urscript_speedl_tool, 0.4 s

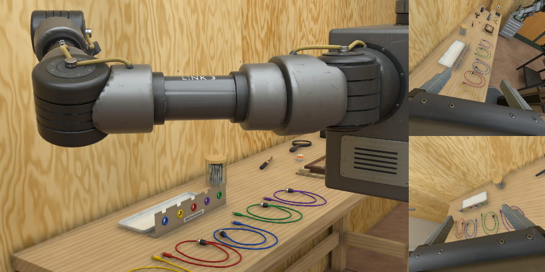R 331 199 1542, -83 52 18, 43 41 81, 110. L -160 204 1118, 45 59 67, 87 -13 -47, 110. Camera 570, -1 22 98, 100 2 0

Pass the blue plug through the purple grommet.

speedl(in_tool([-0.059, -0.021, 0.187, 0.18, 0.09, -0.27]), a=5) # right
rq_move(64) # right
speedl(in_tool([0.000, 0.000, 0.000, 0.00, 0.00, 0.00]), a=5) # left
rq_move(0) # left
